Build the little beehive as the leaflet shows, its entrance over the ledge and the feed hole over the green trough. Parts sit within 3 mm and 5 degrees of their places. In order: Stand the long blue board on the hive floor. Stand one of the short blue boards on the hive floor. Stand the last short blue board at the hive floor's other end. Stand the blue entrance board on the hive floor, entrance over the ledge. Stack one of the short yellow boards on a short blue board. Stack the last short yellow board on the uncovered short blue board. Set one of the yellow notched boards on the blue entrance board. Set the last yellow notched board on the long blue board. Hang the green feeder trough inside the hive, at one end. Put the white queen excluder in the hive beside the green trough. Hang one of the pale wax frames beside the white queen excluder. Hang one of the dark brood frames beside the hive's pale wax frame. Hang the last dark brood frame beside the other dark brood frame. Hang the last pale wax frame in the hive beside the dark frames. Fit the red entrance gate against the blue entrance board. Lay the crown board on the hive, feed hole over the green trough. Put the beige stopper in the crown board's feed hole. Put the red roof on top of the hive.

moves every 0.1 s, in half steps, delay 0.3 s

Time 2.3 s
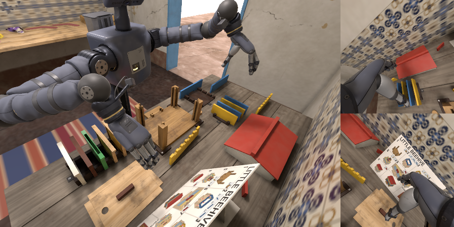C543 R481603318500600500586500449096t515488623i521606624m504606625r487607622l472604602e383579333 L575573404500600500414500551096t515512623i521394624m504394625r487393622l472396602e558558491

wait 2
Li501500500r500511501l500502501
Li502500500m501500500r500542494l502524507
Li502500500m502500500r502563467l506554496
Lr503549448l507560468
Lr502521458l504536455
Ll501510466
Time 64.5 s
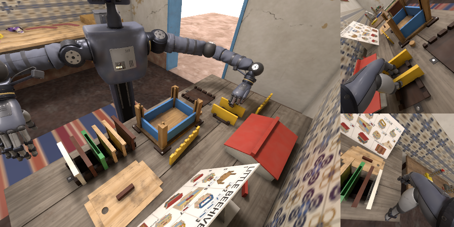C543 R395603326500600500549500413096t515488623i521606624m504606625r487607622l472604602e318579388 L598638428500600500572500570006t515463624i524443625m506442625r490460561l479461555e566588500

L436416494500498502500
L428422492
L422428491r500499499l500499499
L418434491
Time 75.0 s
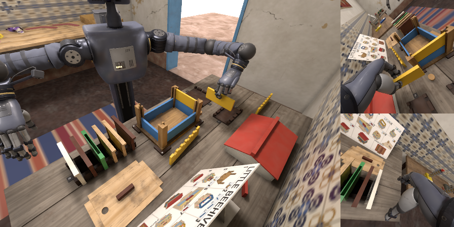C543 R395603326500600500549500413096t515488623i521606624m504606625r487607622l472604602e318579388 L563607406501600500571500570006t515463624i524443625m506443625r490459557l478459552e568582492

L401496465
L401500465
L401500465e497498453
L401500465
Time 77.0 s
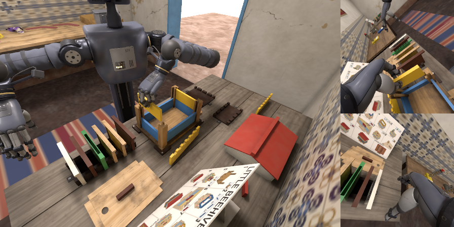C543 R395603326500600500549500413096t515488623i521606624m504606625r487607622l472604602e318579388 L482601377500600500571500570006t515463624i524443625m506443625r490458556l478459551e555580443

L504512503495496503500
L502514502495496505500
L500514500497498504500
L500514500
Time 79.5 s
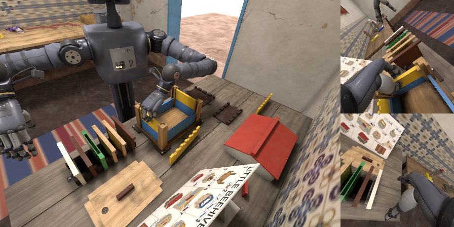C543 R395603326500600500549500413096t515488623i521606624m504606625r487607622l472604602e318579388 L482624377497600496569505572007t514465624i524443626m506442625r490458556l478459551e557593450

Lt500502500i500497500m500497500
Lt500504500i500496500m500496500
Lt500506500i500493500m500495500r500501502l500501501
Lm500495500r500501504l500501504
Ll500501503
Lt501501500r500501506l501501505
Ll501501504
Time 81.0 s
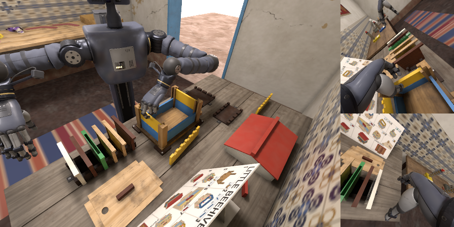C543 R395603326500600500549500413096t515488623i521606624m504606625r487607622l472604602e318579388 L484614378497600496568505573022t515471624i524434626m506435625r490460566l479461559e559587451

L599500537497474495500
L599500537499474496500
L597500537499474494500
L597500537499474494500e508482585
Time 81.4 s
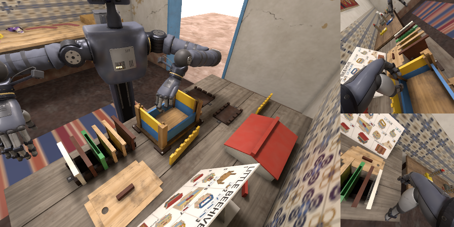C543 R395603326500600500549500413096t515488623i521606624m504606625r487607622l472604602e318579388 L503612385502600493555505584022t515471624i524434626m506435625r490460566l479461559e566586470

L599502537499474494500e503480582
L599500537499474494500
L599500537499474494500
L599500537499474494500
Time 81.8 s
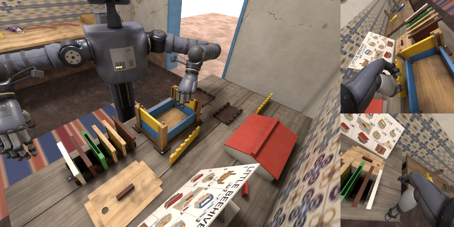C543 R395603326500600500549500413096t515488623i521606624m504606625r487607622l472604602e318579388 L525612393507600493537504593022t515471624i524434626m506435625r490460566l479461559e568583490

L599500537501474494500
L597500537501474494500
L597500537501474494500
L599500535501474492500
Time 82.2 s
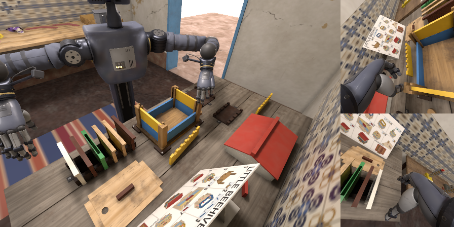C543 R395603326500600500549500413096t515488623i521606624m504606625r487607622l472604602e318579388 L548612401513599494518503598022t515471624i524434626m506435625r490460566l479461559e566580505

L599500535501474492500
L599500535501474494500
L599500537501474494500
L597500537501474494500
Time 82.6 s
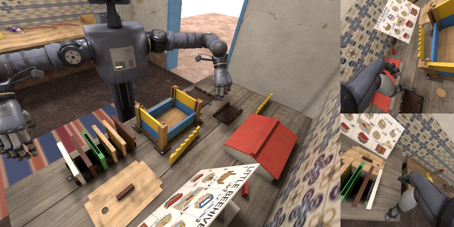C543 R395603326500600500549500413096t515488623i521606624m504606625r487607622l472604602e318579388 L570613409518598498498502600022t515471624i524434626m506435625r490460566l479461559e563578514

L597500535501474492500
L599500535503474493500
L599500535503472494500
L599500535503472494500
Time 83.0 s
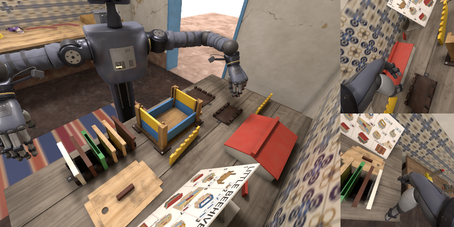C543 R395603326500600500549500413096t515488623i521606624m504606625r487607622l472604602e318579388 L592613418521598503478502597022t515471624i524434626m506435625r490460566l479461559e562577517

L599500535503474494500
L597498535503474494500
L597504535503474493500
L596516532503476493500e509504473
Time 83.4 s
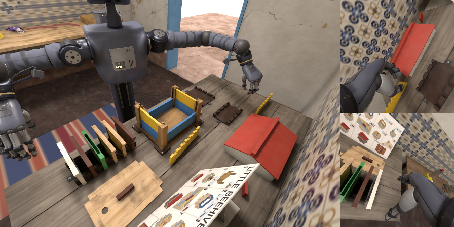C543 R395603326500600500549500413096t515488623i521606624m504606625r487607622l472604602e318579388 L614613426524597510458501591022t515471624i524434626m506435625r490460566l479461559e563578515

L592534532503476494500e510504469
L582554528503478494500
L575570524503482494500
L569576523503482496500
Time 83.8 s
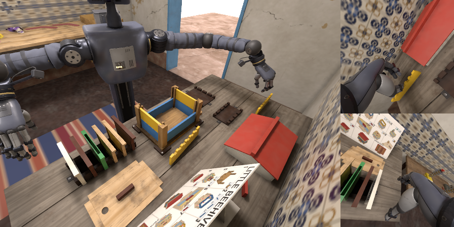C543 R395603326500600500549500413096t515488623i521606624m504606625r487607622l472604602e318579388 L636615434525595517441500581022t515471624i524434626m506435625r490460566l479461559e565579509

L554566518503486496500
L531544510503492496500
L511522504
L502506500
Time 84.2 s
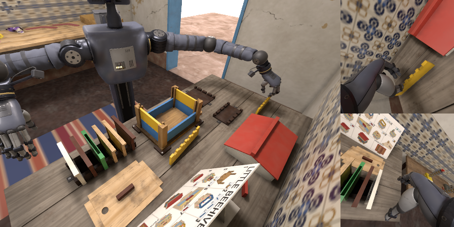C543 R395603326500600500549500413096t515488623i521606624m504606625r487607622l472604602e318579388 L652630440523594523430500571022t515471624i524434626m506435625r490460566l479461559e566584500

hold
hold
hold
L500504500
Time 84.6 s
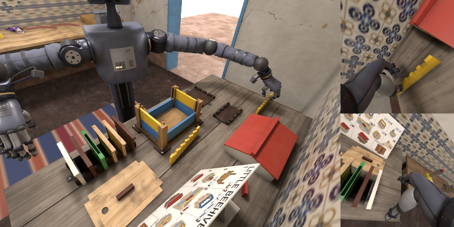C543 R395603326500600500549500413096t515488623i521606624m504606625r487607622l472604602e318579388 L655634441524594525428500570022t515471624i524434626m506435625r490460566l479461559e567585499

L500510500
L500522498
L500532498
L500538498
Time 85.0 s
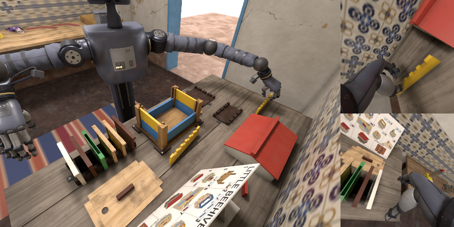C543 R395603326500600500549500413096t515488623i521606624m504606625r487607622l472604602e318579388 L655635441524594525428500570022t515471624i524434626m506435625r490460566l479461559e567585499

L502536498
L500526500
L500514500
hold
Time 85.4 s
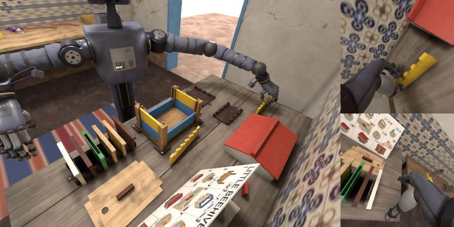C543 R395603326500600500549500413096t515488623i521606624m504606625r487607622l472604602e318579388 L655643441524594525428500570022t515471624i524434626m506435625r490460566l479461559e566588497

hold
Lt500496500i500505500m500504500
Lt500495500i500506500
Li500506500m500505500
Lt500496500i500506500m500505500
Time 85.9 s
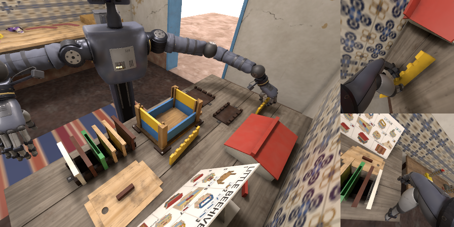C543 R395603326500600500549500413096t515488623i521606624m504606625r487607622l472604602e318579388 L655645441524594525429500570022t515471624i524435626m506435625r490460566l479461559e566588497

Lt500496500m500505500
Lt500498500i499502499m500501500
Lt500496498i499503498m500501499r500500499
Lt501491497i499505498m500503498r500500497l500499498
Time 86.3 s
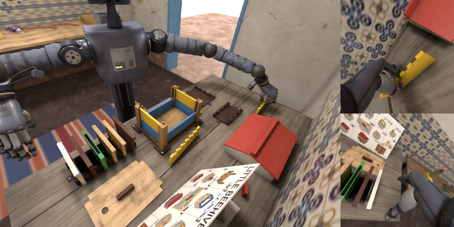C543 R395603326500600500549500413096t515488623i521606624m504606625r487607622l472604602e318579388 L655645441524594525429500570009t515466624i524442626m506441625r490460566l479461559e566588497

L500498500t501488496i499507498m500505498l501500497
L500490500r500500497l501499497
L498474500m500505498r500500497l501499498
L496444499i498507498r500500497l500500498
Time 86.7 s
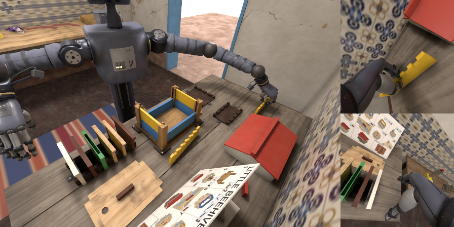C543 R395603326500600500549500413096t515488623i521606624m504606625r487607622l472604602e318579388 L655645441524594525429500570006t515464624i524443625m506442625r490460564l478461558e566588497

L490416498t501488496r500500497l500500498
L472406495l500500498
L452408493r500499497l500499498
L437414490
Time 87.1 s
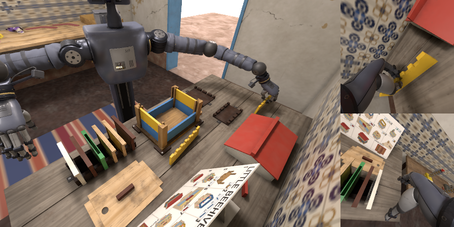C543 R395603326500600500549500413096t515488623i521606624m504606625r487607622l472604602e318579388 L655636441524594525428500570006t515464624i524444626m506443625r490460561l479460555e567585499

L427420488
L423426487r500499498l500499498
L419432487
L411446485
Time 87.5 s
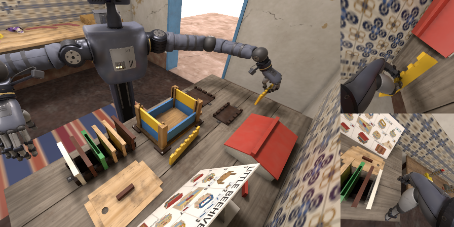C543 R395603326500600500549500413096t515488623i521606624m504606625r487607622l472604602e318579388 L643616439525594524429501570006t515464624i523444626m506443625r490459558l478459553e565580507

L402464481r500498499
L395482482
L394496482
L394502482
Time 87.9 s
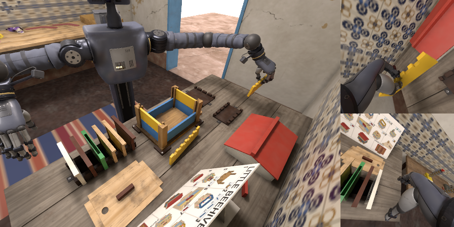C543 R395603326500600500549500413096t515488623i521606624m504606625r487607622l472604602e318579388 L625603436525594524429501570006t515464624i523444626m506443625r490458556l478458551e564577513

L392502479e502494500
L392502481e505496493
L392502481e507500483
L392502479e511504472
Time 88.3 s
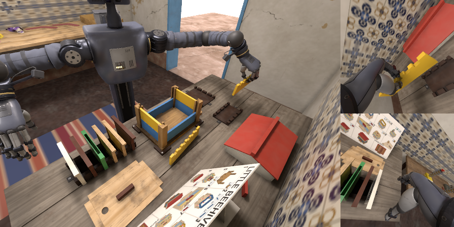C543 R395603326500600500549500413096t515488623i521606624m504606625r487607622l472604602e318579388 L601602432525594524428501570006t515464624i523444626m506443625r490457556l478458551e563576515

L392502479502502502500e514502458
L392502479
L392502479
L392502479
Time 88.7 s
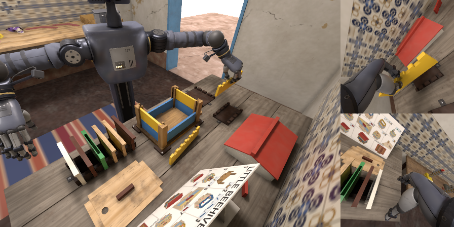C543 R395603326500600500549500413096t515488623i521606624m504606625r487607622l472604602e318579388 L578601428525594524429501570006t515464624i523444626m506443625r490457556l478458551e565576509

L392502479
Re498500500 L390502479499502504500e504446415
L390500479e495406418
L389498483e483400405
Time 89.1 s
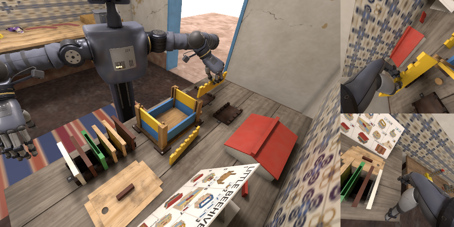C543 R395603326500600500549500413096t515488623i521606624m504606625r487607622l472604602e318579388 L554602424525594524429501570006t515464624i523444626m506443625r490457556l478458551e568577492

L391500483502500500500e472412393
L394500482e456416388
L394500482e439410391
L393500484e423404400
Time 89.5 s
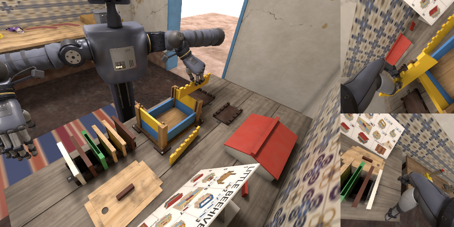C543 R395603326500600500549500413096t515488623i521606624m504606625r487607622l472604602e318579388 L530602420525594523430501571006t515464624i523444626m506443625r490457556l478458551e564557472

L393500484e407402413
L397498483t502489497i499506498e395404429
L407498484e394414449
L437500490e422440473
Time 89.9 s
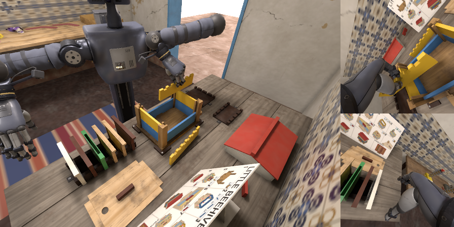C543 R395603326500600500549500413096t515488623i521606624m504606625r487607622l472604602e318578388 L507602416525594524430501571006t515464624i523444626m506443625r490457556l478458551e547536449

L466500496e457470490
L488500498e484488497
hold
hold
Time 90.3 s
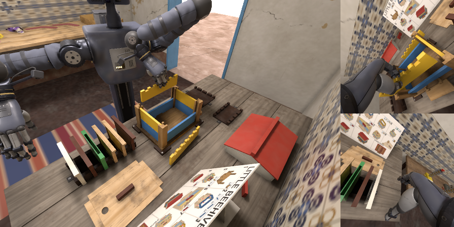C543 R394603326500600500549500413096t515488623i521606624m504606625r487607622l472604602e318579388 L490602413525594524430501571006t515464624i524444626m506443625r490457556l478458551e530523441

hold
L500502502498500500500
L500506502496500499500
L500512500492498499500
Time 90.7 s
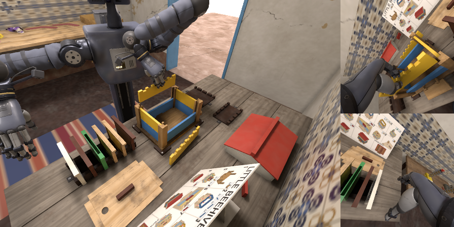C543 R395603326500600500549500413096t515488623i521606624m504606625r487607622l472604602e318579388 L489602413524594524430500571006t515464624i524444626m506443625r490457556l478458551e529522441

L500514500491498496500
L500514500494498497500
L500514502
L502516500
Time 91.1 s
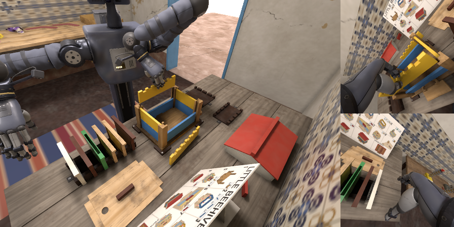C543 R395603326500600500549500413096t515488623i521606624m504606625r487607622l472604602e318579388 L489604413525595520429504570006t515464624i524444626m506443625r490457556l478458551e528522440

L502520500
L500518500
L500512500
hold
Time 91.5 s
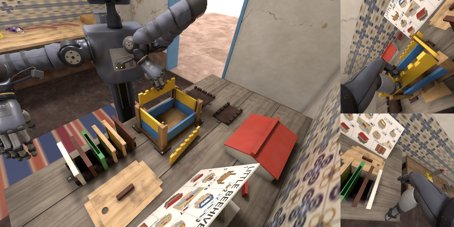C543 R395603326500600500549500413096t515488623i521606624m504606625r487607622l472604602e318579388 L489608413526595519429506570006t515464624i524444626m506443625r490457556l478458551e527524437

hold
hold
hold
L500508500
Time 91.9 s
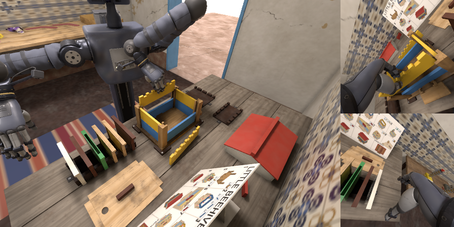C543 R395603326500600500549500413096t515488623i521606624m504606625r487607622l472604602e318579388 L489610413526595519429506570006t515464624i524444626m506443625r490457556l478458551e526525436

L500518502
L500532502
L500544500498500502500
L500548500
L500544500500500500500
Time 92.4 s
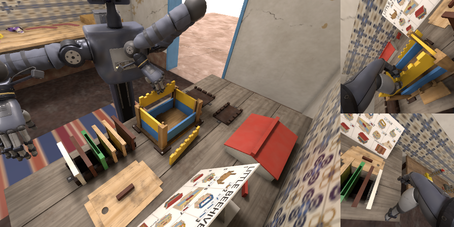C543 R395603326500600500549500413096t515488623i521606624m504606625r487607622l472604602e318579388 L489613413526595519429506570006t515464624i524444626m506443625r490457556l478458551e526527434

L500532500
L500518500
hold
hold
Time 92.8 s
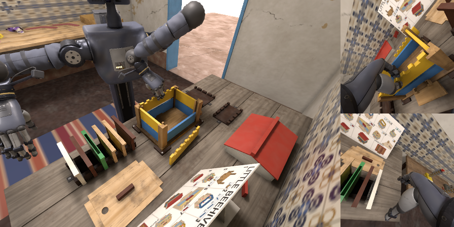C543 R395603326500600500549500413096t515488623i521606624m504606625r487607622l472604602e318579388 L489623413526595519429506570006t515464624i524444626m506443625r490457556l478458551e524533428

Lt501492497i500504498
Lt500497499i500501499m500501499
Lt500501500i500499500m500499500
Lt500502500i499498500m500498500
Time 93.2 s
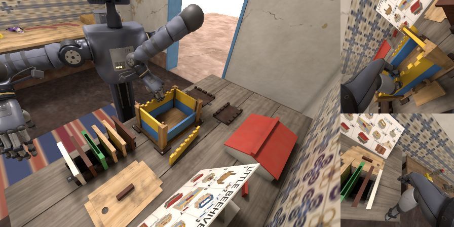C543 R395603326500600500549500413096t515488623i521606624m504606625r487607622l472604602e318579388 L489624413526595518429506570006t515464624i524444626m506443625r490457556l478458551e524533427

Lt500503500i499497500m500497500
Lt500504500i500496500m500496500
Lt500505500i500493500m500495500r500502504l500501504
Lm500496500l500501503
Lr500502506l501502505
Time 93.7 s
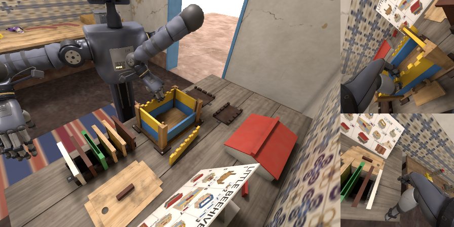C543 R395603326500600500549500413096t515488623i521606624m504606625r487607622l472604602e318579388 L489624413526595519429506570012t515467624i523441626m506440625r490457556l478458551e524533427

Ll500500503
L500498500r500500504l500499503
L500484500r500500502l500500502
L500468500r500500502
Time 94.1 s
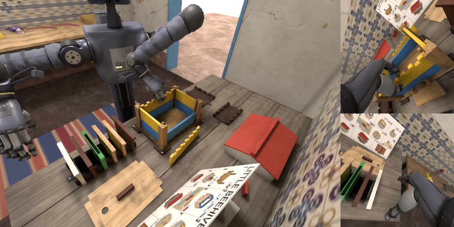C543 R395603326500600500549500413096t515488623i521606624m504606625r487607622l472604602e318579388 L489624413526595518429506570021t515471624i523435625m506435625r490459561l478460555e524533427

L505458495r500500502
L513456484498500502500l501500501
L528472461497498507500r500501501
L543490437494496509500l500500501e547506533
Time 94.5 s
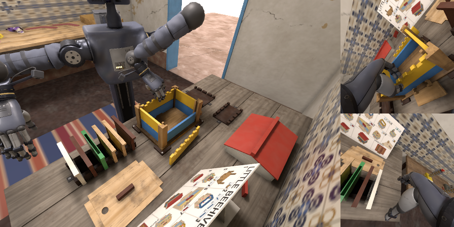C543 R395603326500600500549500413096t515488623i521606624m504606625r487607622l472604602e318579388 L489619413526595518429506570022t515471624i523435626m506435625r490459564l478460558e525530431

L555500423492496511500l500501501e547514531
L558500417490496510500e546522527
L558500417490496510500e543526522
L559502415490496512500e534528517
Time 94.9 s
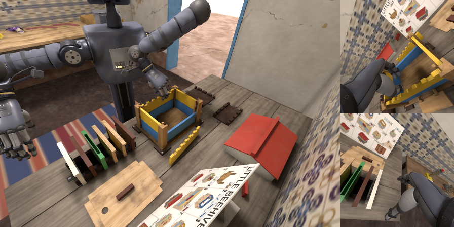C543 R395603326500600500549500413096t515488623i521606624m504606625r487607622l472604602e318579388 L496614402520597516427504568022t515471624i523435626m506435625r490460566l479460559e535530439

L559508415490496512500e529530510
L556516417490496510500e522534500
L551536422490496510500e518540491
L546556429490498508500e514548482
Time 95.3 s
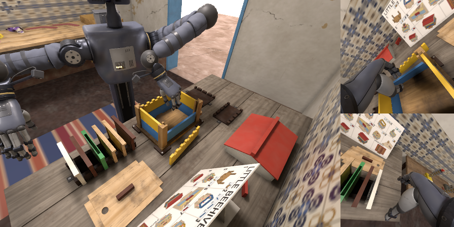C543 R395603326500600500549500413096t515488623i521606624m504606625r487607622l472604602e318579388 L509615384511599510424502566022t515471624i523435626m506435625r490460566l479461560e543536443

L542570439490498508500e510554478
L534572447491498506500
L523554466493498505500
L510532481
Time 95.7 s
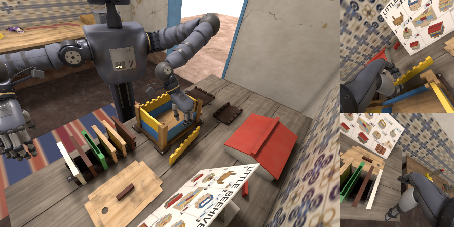C543 R395603326500600500549500413096t515488623i521606624m504606625r487607622l472604602e318579388 L520624367503600504423500564022t515471624i523434626m506435625r490460566l479461560e546546439

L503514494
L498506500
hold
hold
